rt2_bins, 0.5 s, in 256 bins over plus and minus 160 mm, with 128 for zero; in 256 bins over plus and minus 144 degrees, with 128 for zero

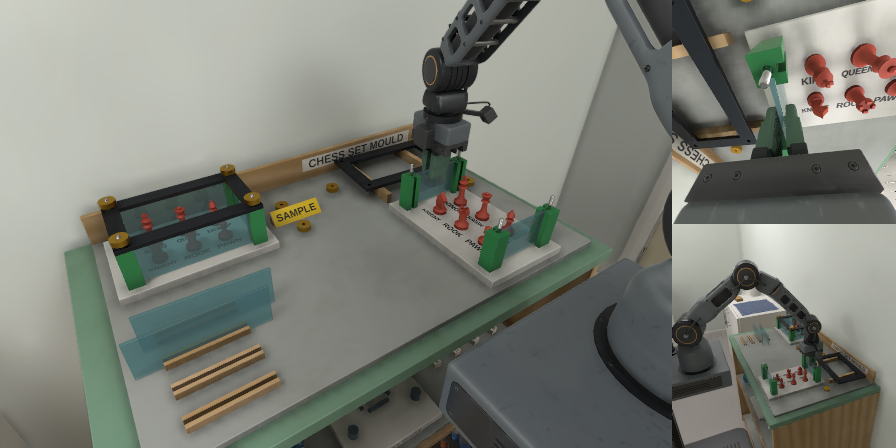R 544 -122 96, 1 1 -100, -100 1 -1, 9. Base. Camera 11 418 495, 70 -41 -58, -52 -85 -1

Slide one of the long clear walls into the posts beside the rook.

0 128 128 142 128 128 128 196 128 128 128
